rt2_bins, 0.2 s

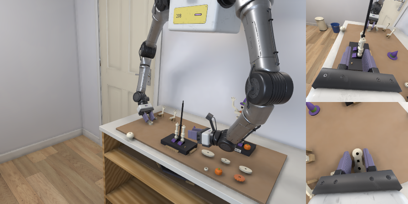R 73 -289 842, 2 79 -61, 100 -2 1, 34. L 84 105 922, 26 -95 -17, -97 -25 -7, 33. Base. Camera 757 718 1366, -54 -78 -32, -83 56 5

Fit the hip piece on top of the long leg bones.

0 128 128 127 128 128 128 254 135 148 118 155 137 130 167 128 128 128
